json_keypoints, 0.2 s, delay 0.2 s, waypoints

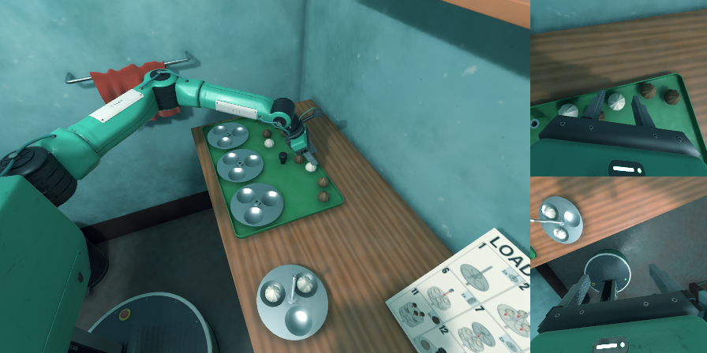R 451 -217 302, 0 0 -100, 0 -100 0, 110. L 762 435 72, 51 -11 -85, -21 -98 0, 50. Base. Camera 517 -195 706, 7 66 -74, 99 -16 -4
{"right": {"points": [451.4, -217.3, 422.2, 451.1, -152.4, 302.1, 451.1, -282.4, 302.2]}, "left": {"points": [700.1, 448.4, 174.2, 754.6, 401.1, 72.1, 769.1, 469.9, 72.2]}, "base": [0.0, 0.0, 0.000]}

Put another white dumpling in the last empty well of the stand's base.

{"right": {"points": [451.3, -217.9, 421.9, 451.0, -152.9, 301.8, 451.1, -282.9, 301.9]}, "left": {"points": [698.0, 446.8, 132.3, 752.3, 399.5, 30.1, 766.9, 468.2, 30.2]}, "base": [0.0, -0.1, 0.000]}
